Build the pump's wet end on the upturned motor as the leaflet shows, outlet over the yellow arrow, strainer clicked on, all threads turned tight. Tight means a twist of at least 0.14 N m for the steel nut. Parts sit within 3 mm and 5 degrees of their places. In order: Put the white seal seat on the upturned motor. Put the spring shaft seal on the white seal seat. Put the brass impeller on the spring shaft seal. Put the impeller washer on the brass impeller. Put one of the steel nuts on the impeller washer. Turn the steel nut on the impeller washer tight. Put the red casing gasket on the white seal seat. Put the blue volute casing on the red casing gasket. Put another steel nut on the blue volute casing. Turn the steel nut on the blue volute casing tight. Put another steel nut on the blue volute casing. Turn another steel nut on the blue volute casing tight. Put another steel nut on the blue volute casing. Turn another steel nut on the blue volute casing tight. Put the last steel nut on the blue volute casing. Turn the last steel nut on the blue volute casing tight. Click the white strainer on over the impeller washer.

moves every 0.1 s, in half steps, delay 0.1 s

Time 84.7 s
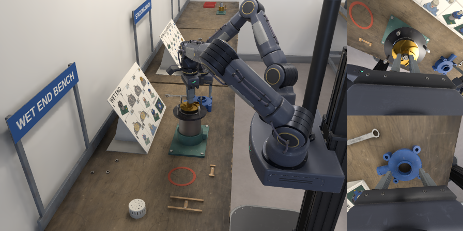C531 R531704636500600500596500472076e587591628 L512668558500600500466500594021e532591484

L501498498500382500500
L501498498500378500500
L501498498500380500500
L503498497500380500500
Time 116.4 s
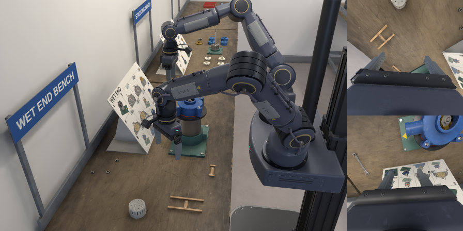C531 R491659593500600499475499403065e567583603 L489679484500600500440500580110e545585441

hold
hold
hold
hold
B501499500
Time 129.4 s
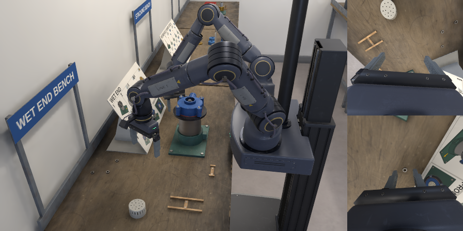C531 R493716620500600501405500469042e537592621 L468679487500600500427500568110e533584459

R503498500500422500500
R503498500500420500500
R502498501500418500500 L503498500
R502498501500420500500
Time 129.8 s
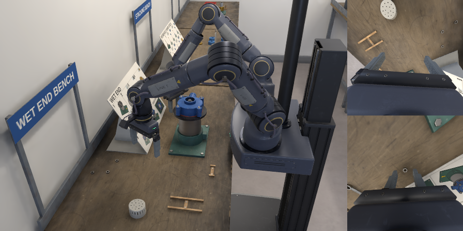C531 R493716620500600500437500422042e539593626 L468679487500600500427500568110e533584459

R502498501500426500500
R503500500500438500500
R503500500500454500500
R503498500500468500500
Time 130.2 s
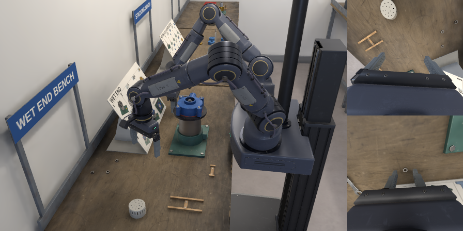C531 R493716620500600500483500401042e540595631 L468679487500600500427500568110e533584459

R503498500500484500500
hold
hold
R500498500500500500500
hold
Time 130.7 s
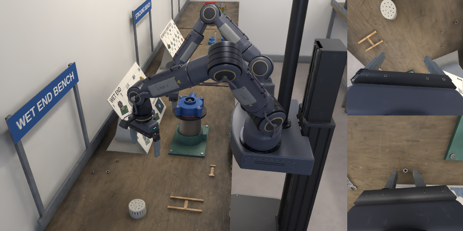C531 R494716620500600500493500400042e540596633 L468679487500600500427500568110e533584459

R502500501500496500500
R503500500500484500500
R503498500500466500500
R501498498500446500500
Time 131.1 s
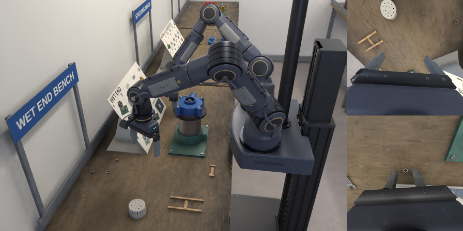C531 R493716620500600500499500400042e540596633 L468679487500600500427500568110e533584459

R500500500500430500500
R500500500500422500500e506518531
R502498501500420500500
R502498501500428500500
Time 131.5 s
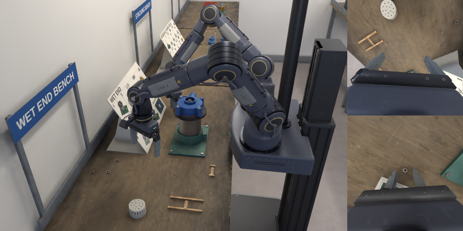C531 R493716620500600500544500410042e542598637 L468679487500600500427500568110e533584459

R501500498500438500500
R501500498500456500500
R503500500500468500500
R502498501500484500500
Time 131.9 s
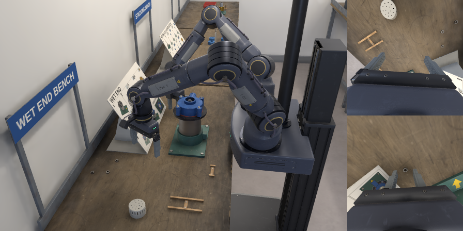C531 R493716620500600500579500438042e543600641 L468679487500600500427500568110e533584459

hold
hold
hold
R501502498500500500488
R501506498
